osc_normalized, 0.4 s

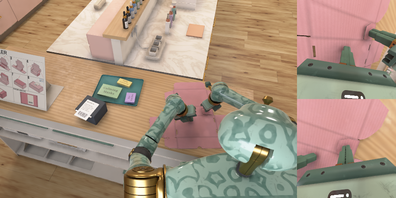R 608 -89 23, 26 6 -96, 50 -86 8, 1. L 551 7 16, 19 -48 -86, -11 -88 47, 0. Base. Camera -141 220 1007, 64 1 -76, -1 -100 -2

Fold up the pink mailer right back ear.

[-0.069, -0.022, 0.293, -0.095, 0.036, 0.370, 0.35, 0.000, 0.000, 0.000, 0.000, 0.000, 0.000, 0.99, 0.000, 0.000, 0.000]
